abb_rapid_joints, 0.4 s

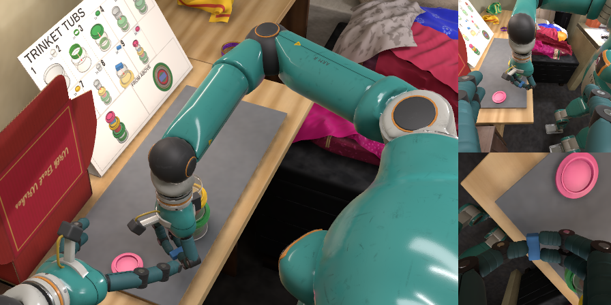R joints 88 53 -74 117 -96 84 -59, 399 -106 66, 0 2 -100, 78 -63 -1, 10, tips 0 -15 129, 12 12 130, -12 13 130. L joints 56 45 -5 111 -64 87 -120, 394 78 305, -18 -89 -43, -98 16 7, 126, tips 0 75 145, 12 -74 147, -12 -74 147. Torso joints 461. Base. Camera 80 581 1048, 22 -68 -70, -95 -32 1
T_ROB_R: MoveAbsJ [87.6,53.5,-73.9,116.6,-95.8,84.1,-59.1], vmax, fine, tool0;
T_ROB_R: g_MoveTo 10.3;
T_ROB_R: Set_thumb [0.0,-15.1,128.8];
T_ROB_R: Set_index [11.5,12.0,130.3];
T_ROB_R: Set_middle [-11.5,12.7,130.0];
T_ROB_L: MoveAbsJ [56.2,45.4,-5.4,110.9,-64.1,86.6,-120.2], vmax, fine, tool0;
T_ROB_L: g_MoveTo 126.1;
T_ROB_L: Set_thumb [0.0,75.1,145.4];
T_ROB_L: Set_index [11.5,-74.1,146.5];
T_ROB_L: Set_middle [-11.5,-74.1,146.5];
Set_torso [461.2];
Set_base [0.0,0.0,0.0];

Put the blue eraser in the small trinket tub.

T_ROB_R: MoveAbsJ [93.8,59.5,-69.7,118.6,-86.0,88.7,-58.6], vmax, fine, tool0;
T_ROB_R: g_MoveTo 0.0;
T_ROB_R: Set_thumb [0.0,-11.0,126.9];
T_ROB_R: Set_index [11.5,7.6,128.4];
T_ROB_R: Set_middle [-11.5,9.2,129.0];
T_ROB_L: MoveAbsJ [56.2,45.3,-5.5,110.9,-64.1,86.5,-120.1], vmax, fine, tool0;
Set_base [-0.1,0.0,0.0];
